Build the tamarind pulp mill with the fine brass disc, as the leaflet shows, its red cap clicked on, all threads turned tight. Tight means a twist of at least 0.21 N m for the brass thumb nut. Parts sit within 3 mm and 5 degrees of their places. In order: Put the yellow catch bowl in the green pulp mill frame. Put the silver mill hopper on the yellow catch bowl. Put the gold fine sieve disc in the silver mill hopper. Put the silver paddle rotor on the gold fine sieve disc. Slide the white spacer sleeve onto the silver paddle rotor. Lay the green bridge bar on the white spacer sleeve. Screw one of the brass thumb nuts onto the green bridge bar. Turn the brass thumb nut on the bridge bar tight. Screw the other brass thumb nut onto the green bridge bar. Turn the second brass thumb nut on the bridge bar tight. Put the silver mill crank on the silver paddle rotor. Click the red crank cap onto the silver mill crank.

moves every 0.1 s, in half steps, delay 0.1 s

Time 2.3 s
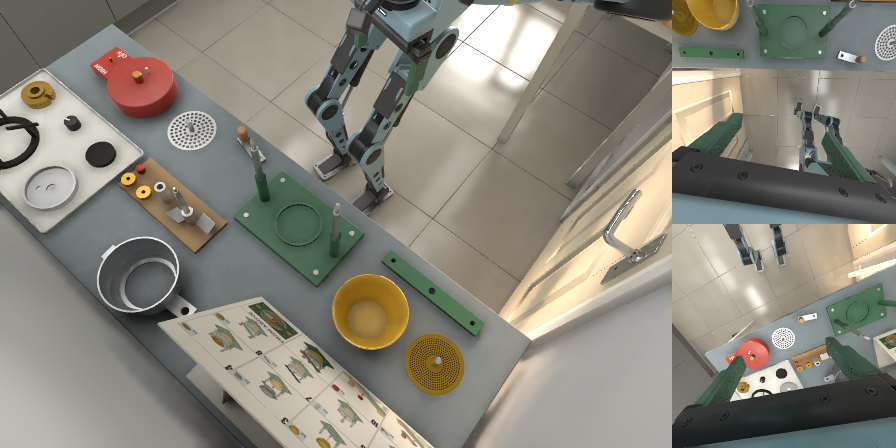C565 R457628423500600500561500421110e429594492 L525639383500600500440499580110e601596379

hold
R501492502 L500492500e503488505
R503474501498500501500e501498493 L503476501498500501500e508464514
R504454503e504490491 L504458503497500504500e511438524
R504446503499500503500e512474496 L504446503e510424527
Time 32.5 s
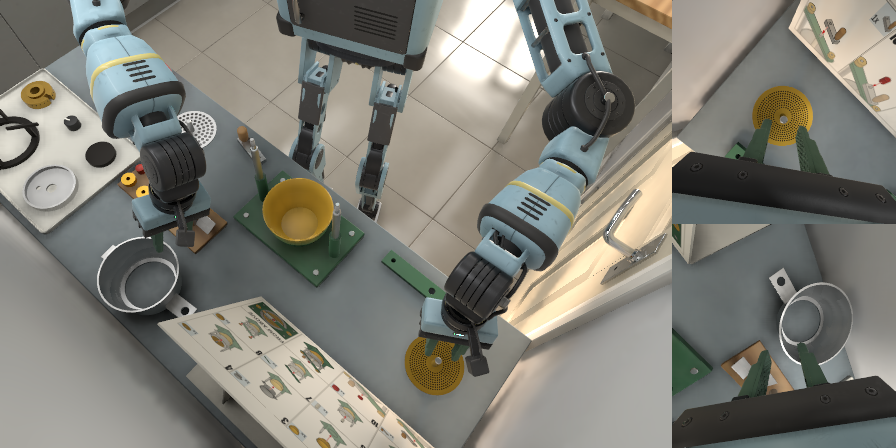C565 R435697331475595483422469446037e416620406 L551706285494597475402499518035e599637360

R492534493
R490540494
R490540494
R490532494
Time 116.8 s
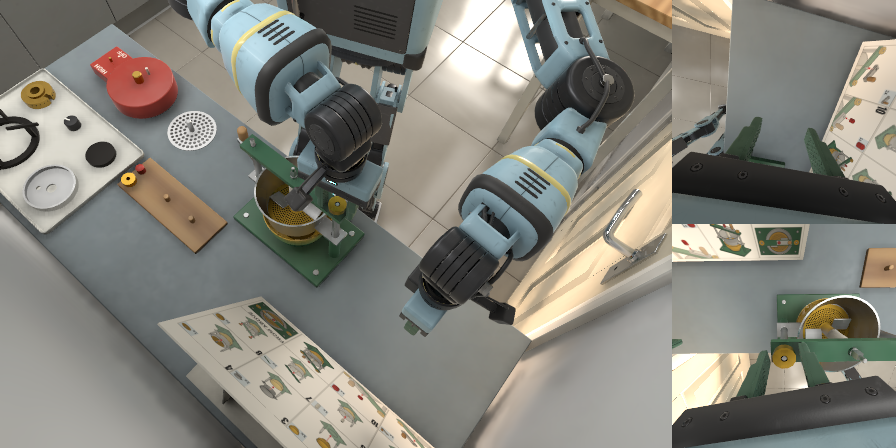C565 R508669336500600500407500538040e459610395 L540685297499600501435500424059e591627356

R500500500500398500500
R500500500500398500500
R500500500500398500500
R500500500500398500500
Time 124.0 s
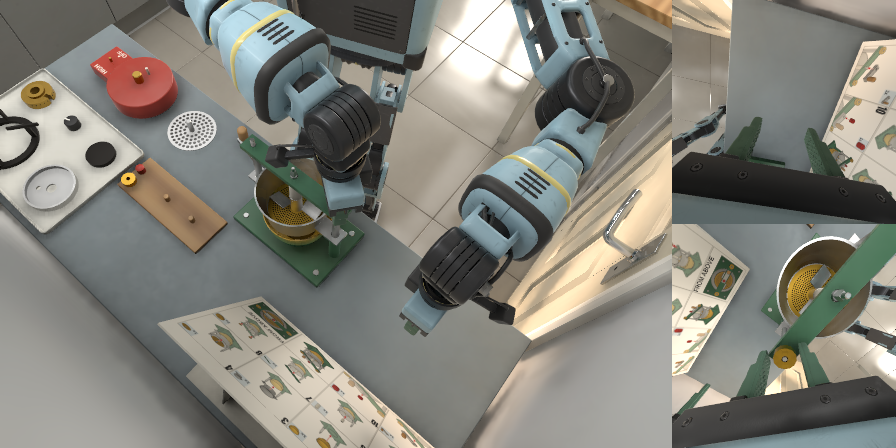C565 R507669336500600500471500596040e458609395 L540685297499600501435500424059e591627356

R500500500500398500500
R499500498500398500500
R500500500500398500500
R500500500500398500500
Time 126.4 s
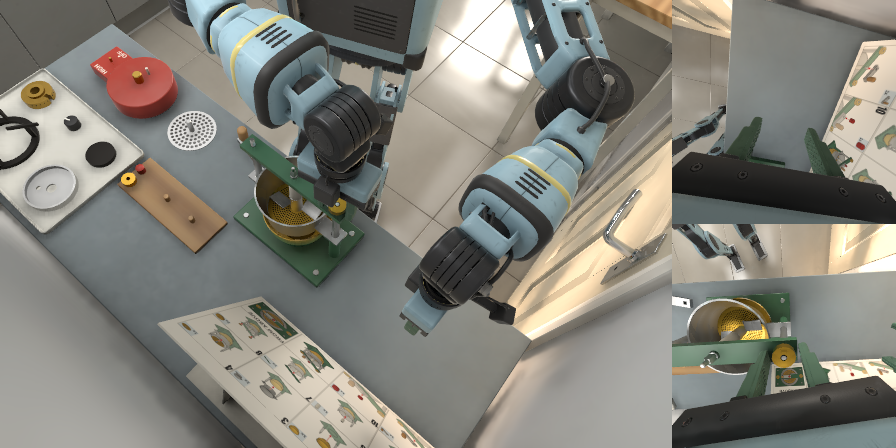C565 R508669336501600500586499449040e458612395 L540685297499600501435500424059e591627356

hold
hold
hold
R500500500500504500500
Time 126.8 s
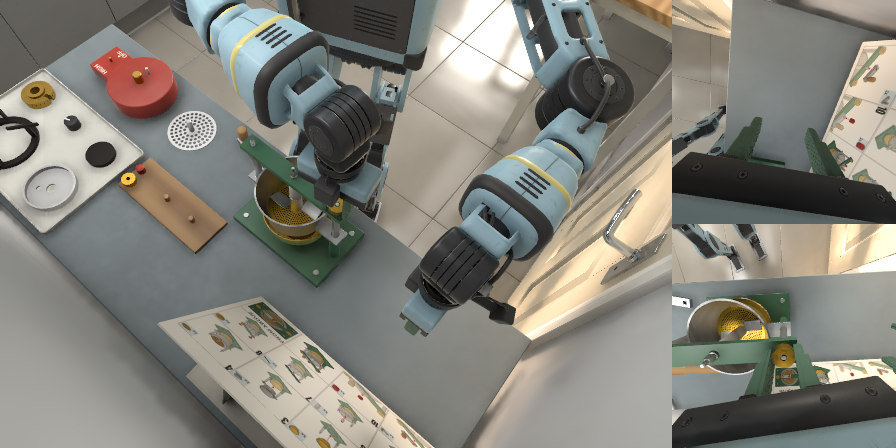C565 R508669336501600500586499450027e458612395 L540685297499600501435500424059e591627356

R500500500500524500500
R500500500500548500500
R500500500500574500500
R500500500500592500500
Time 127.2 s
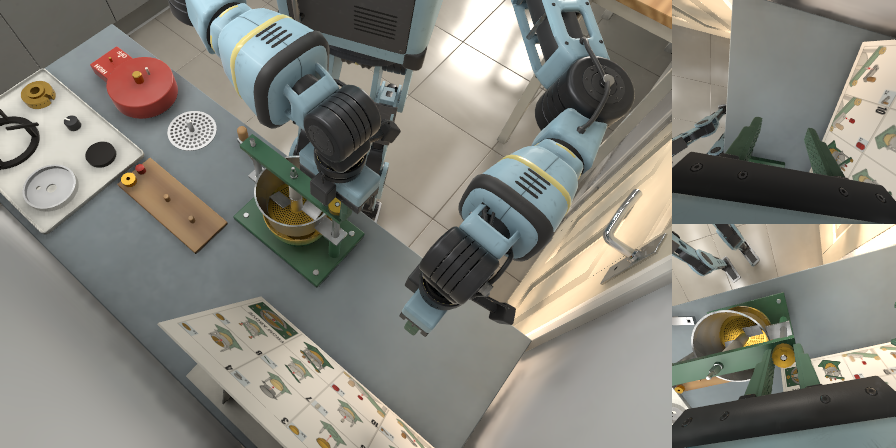C565 R508669336500600500570500429027e458612395 L540685297499600501435500424059e591627356

R500500500500600500500
R500500500500602500500
R502500499499602498500
R502500499499602498500
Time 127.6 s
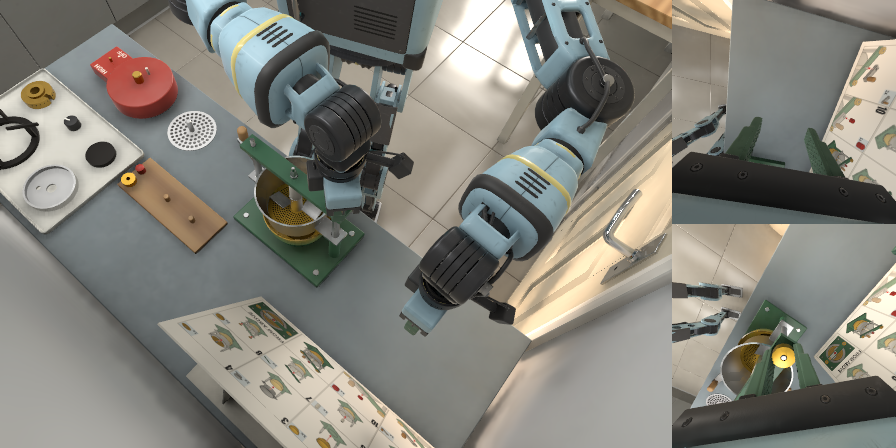C565 R507669336500600500502500400027e458612395 L540685297499600501435500424059e591627356

R501500497499602498500
R501500497499602498500
R501500497499602498500
R501500497499602498500
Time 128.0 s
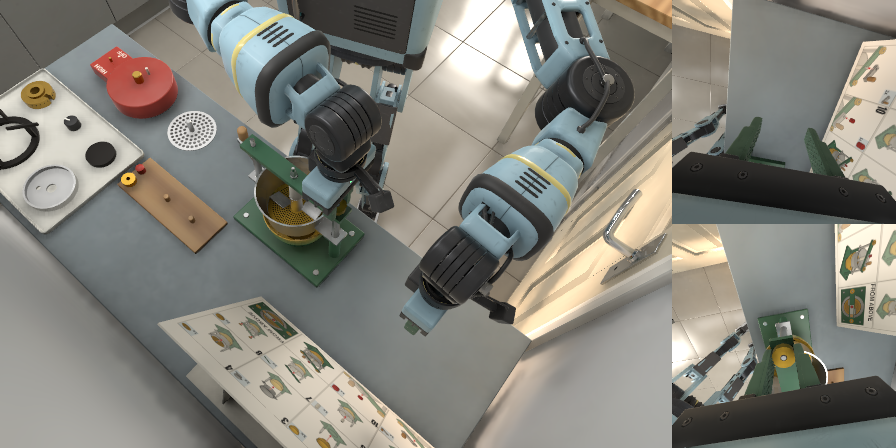C565 R507669336500600500432500427027e458611395 L540685298499600501435500424059e591627356

R500500496499602498500
R500498496497602499500
R500498496497604499500
R500498496497604499500
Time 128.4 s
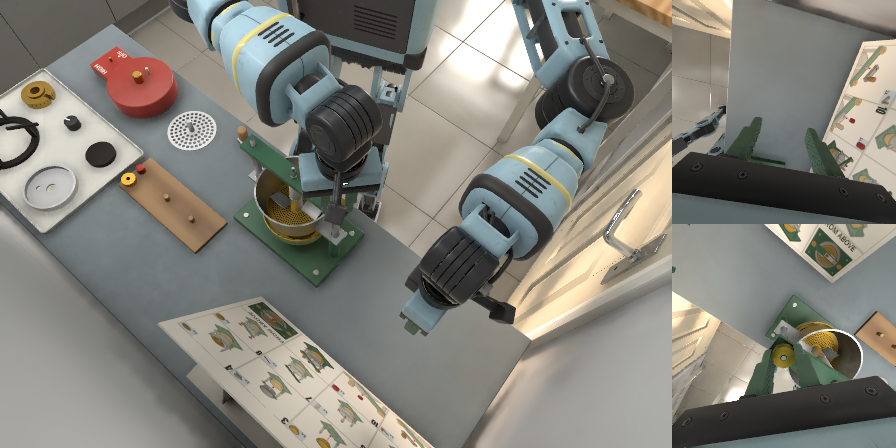C565 R508669336500600500400500496027e458611395 L540685297499600501435500424059e591627356

R498498496497602499500
R498498496497598499500
R498498496499586498500
R498498496499568498500
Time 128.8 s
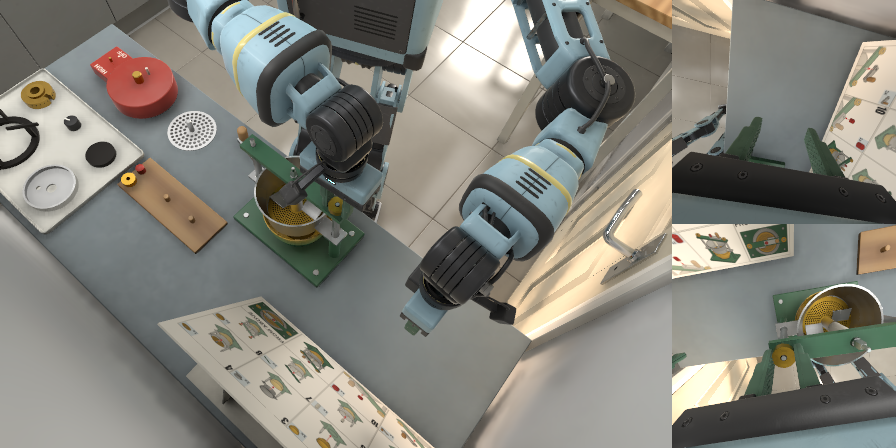C565 R508670336500600500424500565027e458611395 L540685297499600501435499424059e591627356

R498498496497550499500e500490500
R498498496497536499500
R496498497500526500500
R496498497500518500500
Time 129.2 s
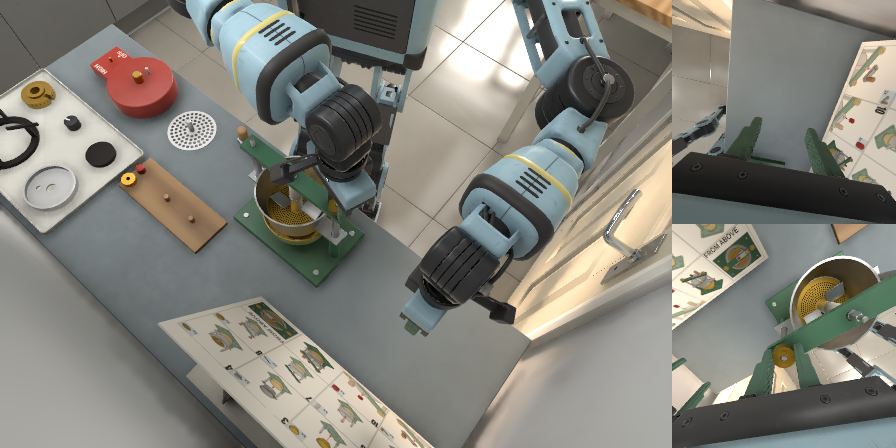C565 R508669336500600500450500587027e458609395 L540685297499600501435499424059e591627356

R498498496500510500500
R499498498
hold
hold
hold
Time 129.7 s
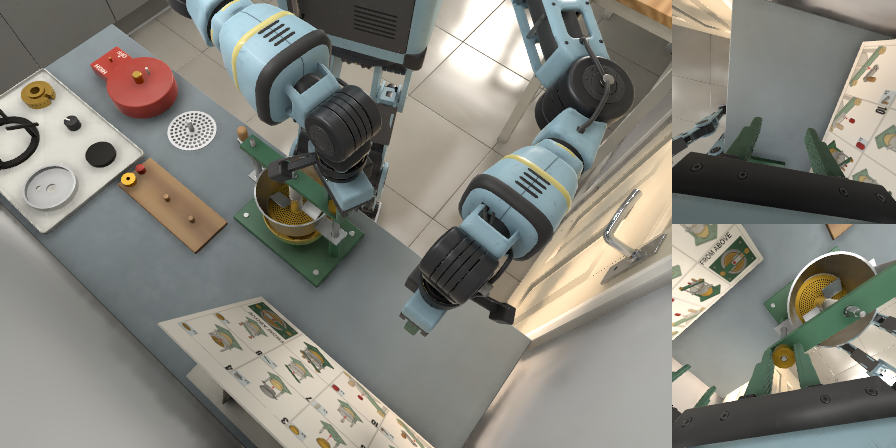C565 R508670336500600500455500589028e458609395 L540685297499600501435500424059e591627356

R499498498500506500500
R499498498500510500500
R499498498500512500500
R499498498500512500500
hold
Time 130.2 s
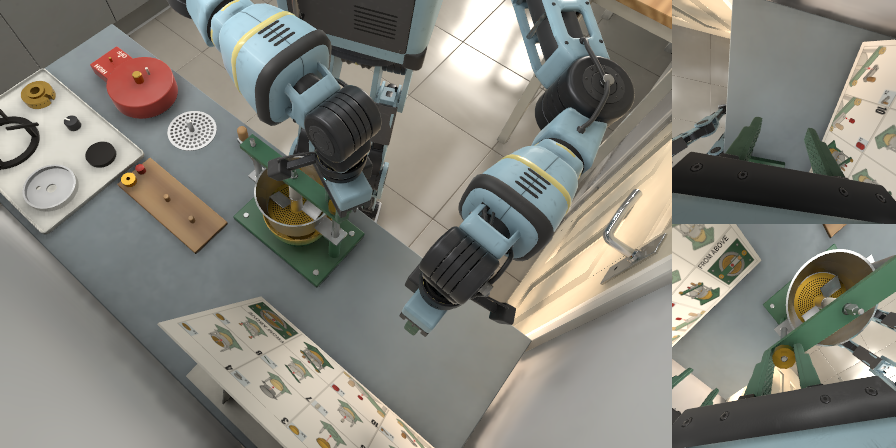C565 R508670336500600500459500591028e458609395 L540685297499600501435500424059e591627356

hold
R500498500500506500500
R502498499500510500500
R502498499500510500500
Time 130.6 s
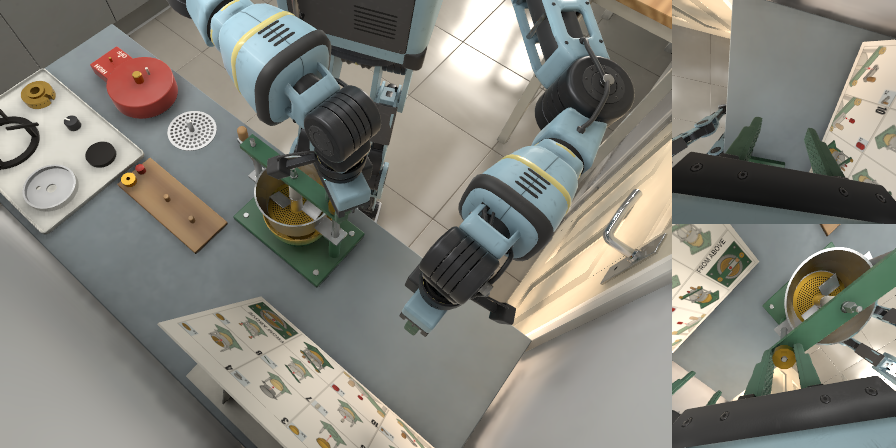C565 R507670336500600500462500593028e458609395 L540685297499600501435500424059e591627356

R502498499497508499500
R502498499497506499500
R502498499500504500500
hold
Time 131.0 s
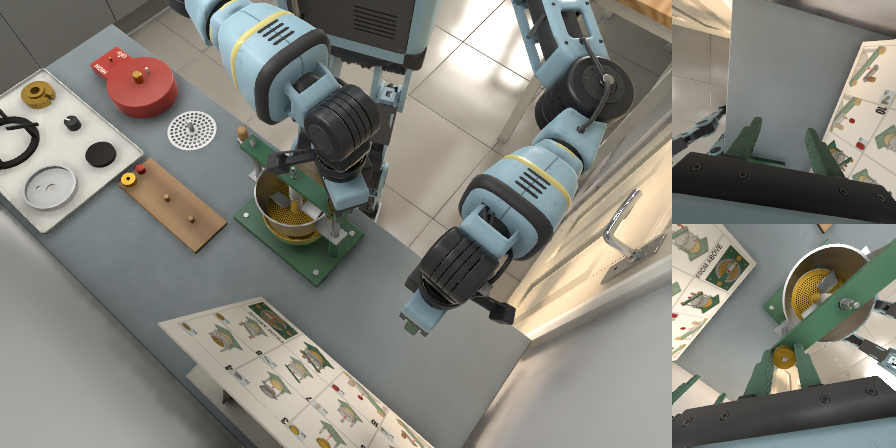C565 R507669336500600499467501594029e458609395 L540685297499600501435500424059e591627356

hold
R502500499500502500515
hold
hold
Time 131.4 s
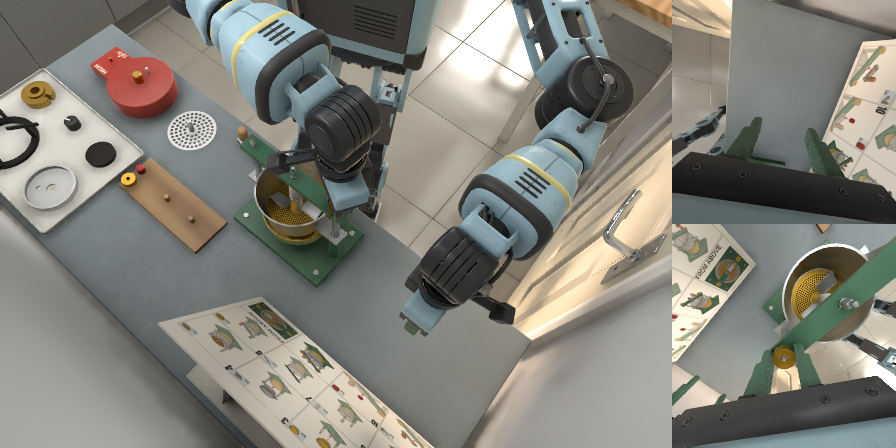C565 R507669336500600500468500595032e458609395 L540685297499600501435500424059e591627356

R500500500
R498498501
R500482500
R498466501500498500500
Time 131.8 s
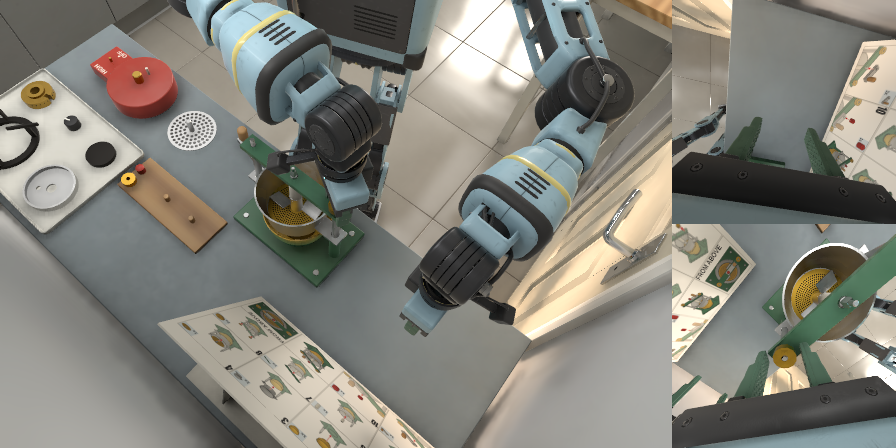C565 R507669336500600500468500595044e458609395 L540685297499600501435500424059e591627356

R488456507500496500500
R470454512500494500497
R443466521500488500500
R420480529502484499500
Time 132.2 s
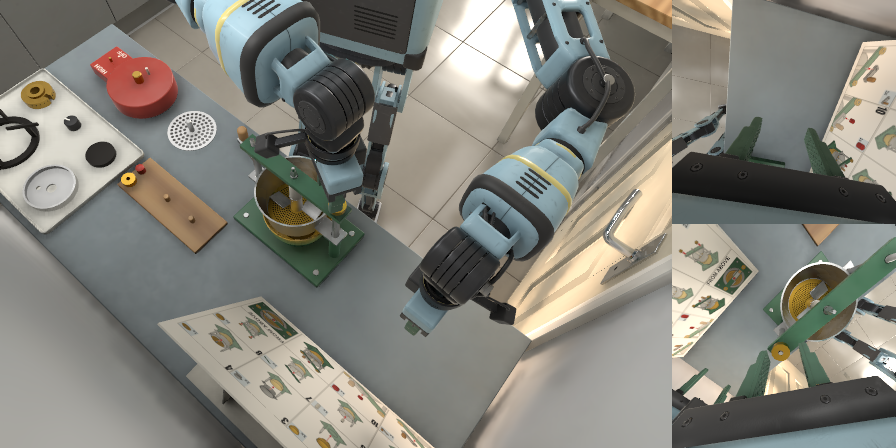C565 R503659337500600499464501593041e454604396 L540685297499600501435500424059e591627356

R410490535502482499500
R410494535500480500500
R427504528500484500500
R448514521502488499500
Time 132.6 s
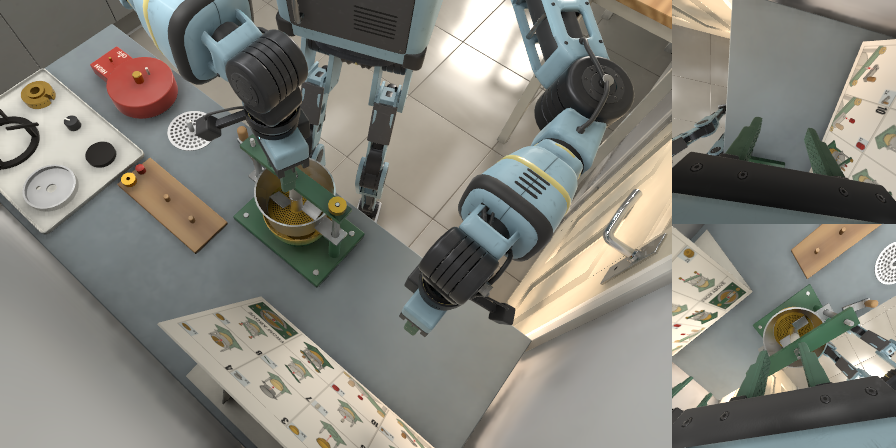C565 R484657345500600499452501588041e432601400 L540685297499600501435500424059e591627356

R463518515502492499500
R467516511500494500500
R454526516501490502500
R438538524501486502500
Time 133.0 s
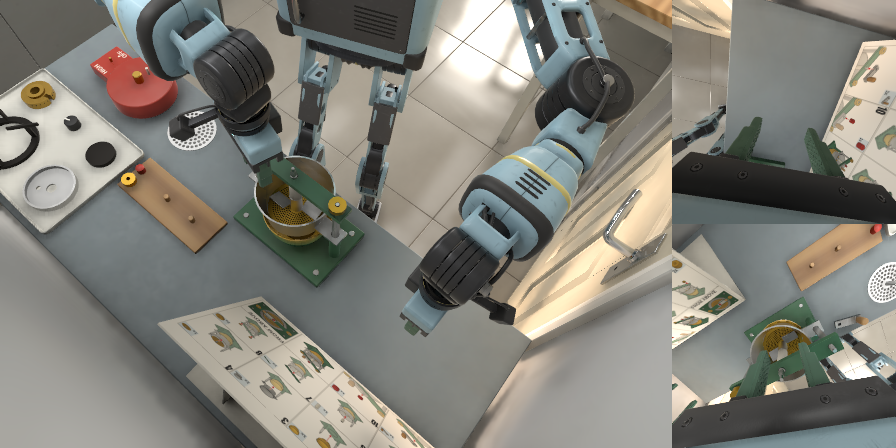C565 R475661348501600499446501584041e422602404 L540685297499600501435500424059e591627356

R425546529500484500500
R417550531500484500500
R415552532502484499500
R417552531502482499500
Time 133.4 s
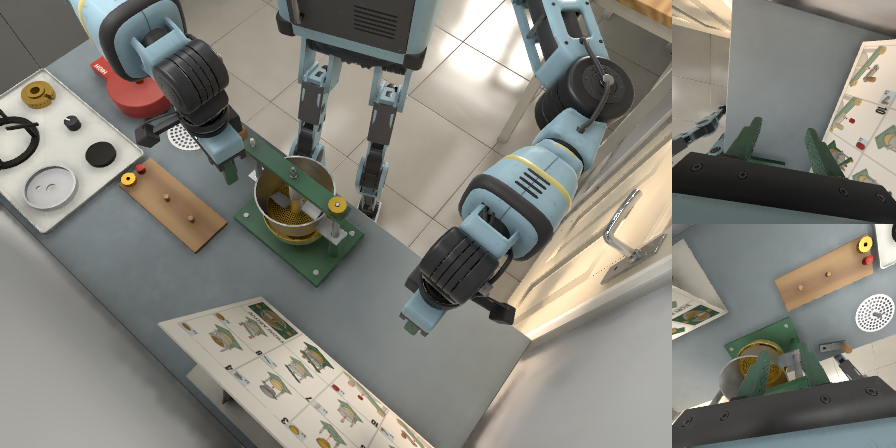C565 R458672355501600500436501577041e408607411 L540685297499600501435500424059e591627356

R417552531500482500500e444520548
R415552532500482500500e449518548
R415552532500482500500e452520551
R415554532500482500500
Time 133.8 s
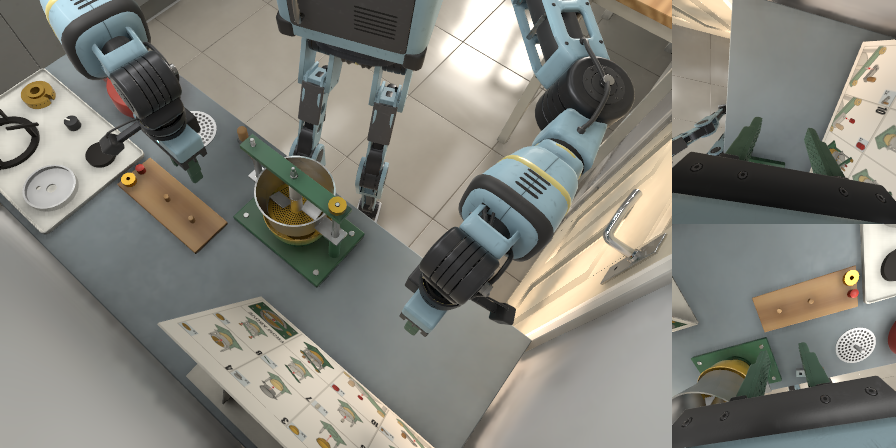C565 R439683362501600500426501567041e396612422 L540685297499600501435500424059e591627356

R417552531500482500500
R417554531501482502500
R415552532501484502500
R417552531500484500500
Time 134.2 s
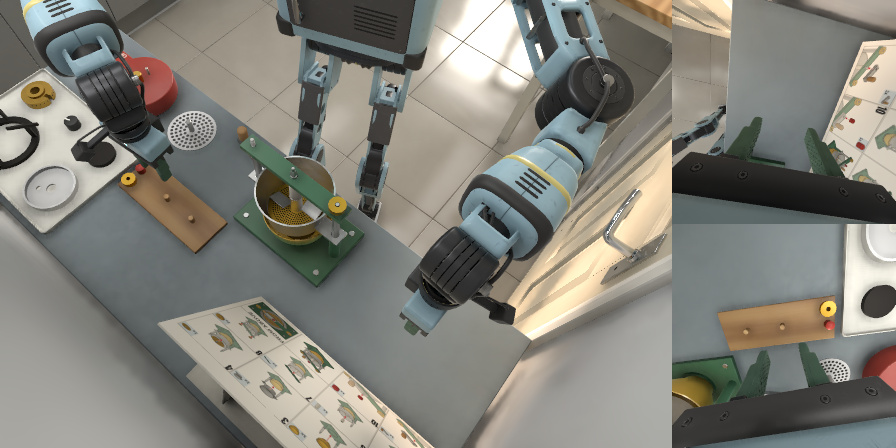C565 R420695369501600500417500556041e387617433 L540685297499600501435500424059e591627356

R420548529500484500500
R428544527500484500500
R445534520500488500500
R465522514500492500500
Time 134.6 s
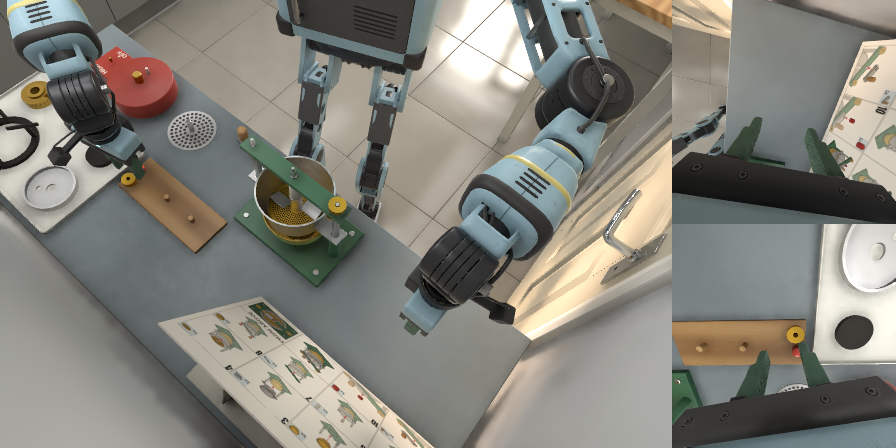C565 R404706375501600501411501546041e382622443 L540685297499600501435500424059e591627356

R485510506
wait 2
R500500500
hold
R499506498
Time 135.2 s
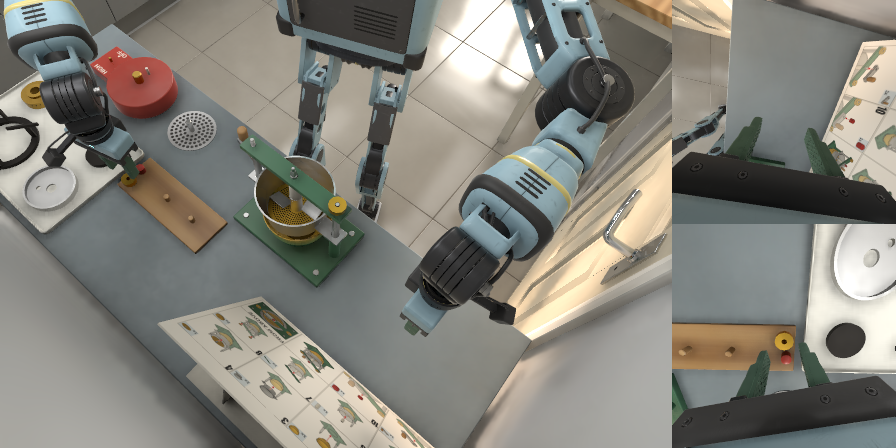C565 R401708376501600501410501544041e381623445 L540685297499600501435500424059e591627356

R498516496e504500491
R498528496499498503500
R498536496
R499538498
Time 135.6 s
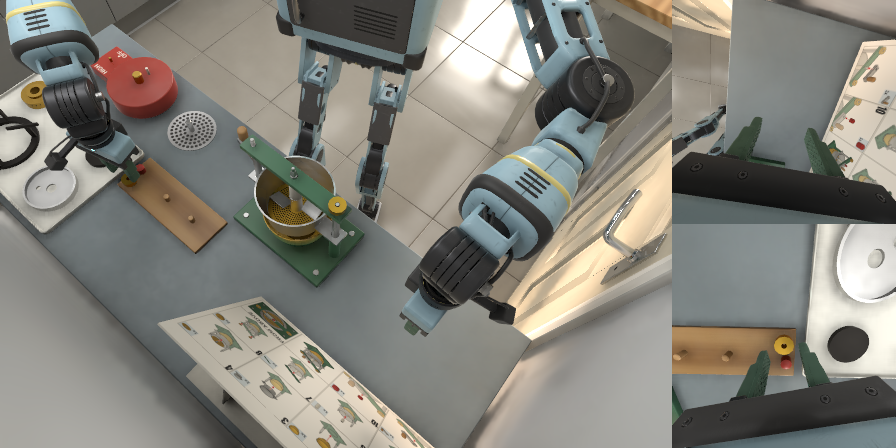C565 R400711375500600500410500543041e382624443 L540685297499600501435500424059e591627356

R497530499
R498518501
R500508500
hold
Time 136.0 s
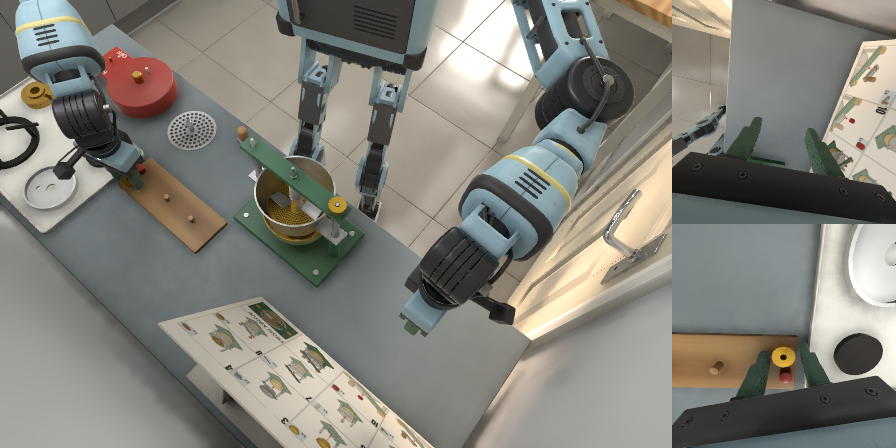C565 R400718375500600500410500543041e383627442 L540685297499600501435500424059e591627356

hold
R500500500500498500460
hold
R500500500500500500500
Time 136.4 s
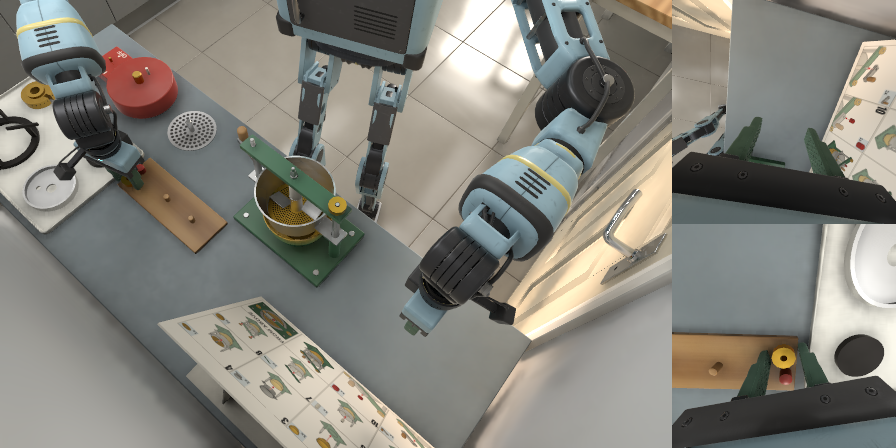C565 R400718375500600500409500542031e383627442 L540685297499600501435500424059e591627356

hold
hold
hold
R502480499
R506458499500496500500
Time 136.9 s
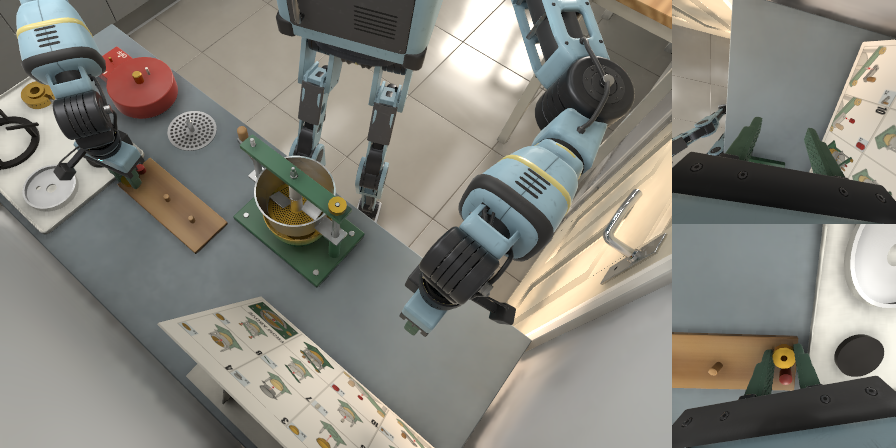C565 R400718375500600500410500543027e383627442 L540685297499600501435500424059e591627356

R517438498500486500500
R529430498500476500500
R538436495500470500500
R542450493502466499500
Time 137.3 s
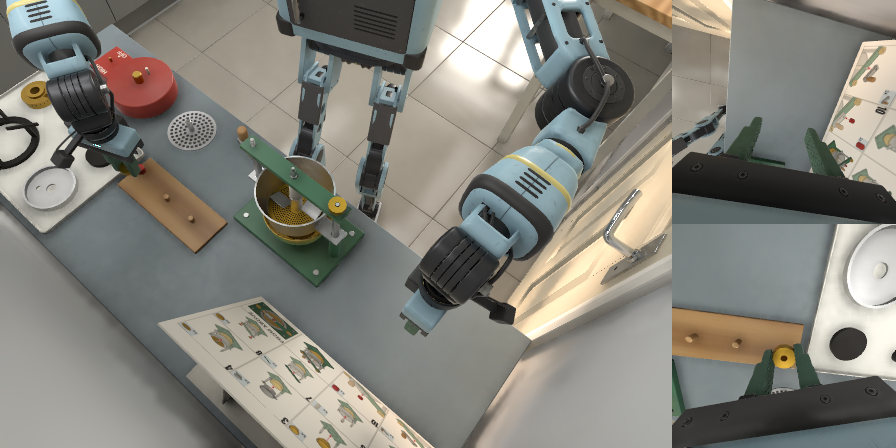C565 R405704375500600500405500530027e382622443 L540685297499600501435500424059e591627356

R545460494502464499500
R545464494500464500500e507478483
R545466494500464500500
R545466494500464500500
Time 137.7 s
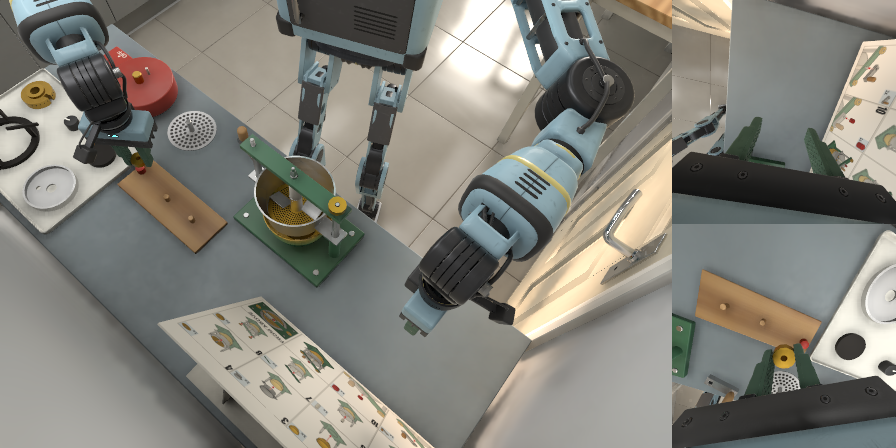C565 R414695373500600500400500503027e383617441 L540685297499600501435500424059e591627356

R545466494500464500500
R545466494500464500500
R545468494500464500500
R545466494500464500500
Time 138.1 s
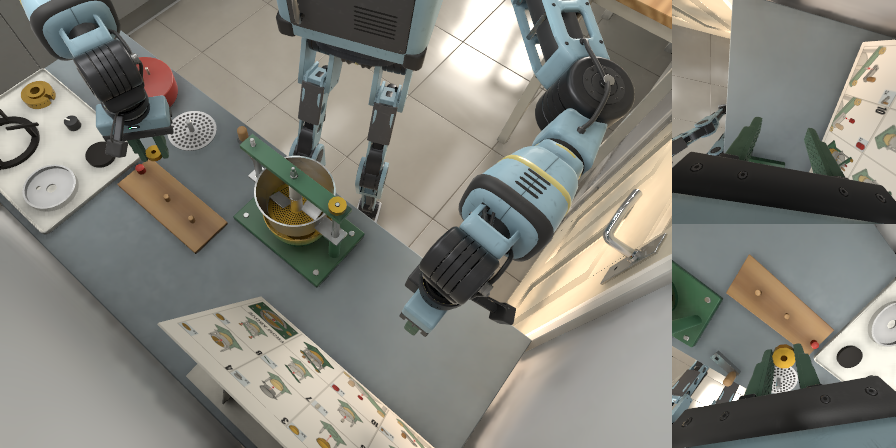C565 R424687372500600500403500475027e385614437 L540685297499600501435500424059e591627356

R545466494502464499500
R545466494502464499500
R545466494500464500500
R543466495500464500500
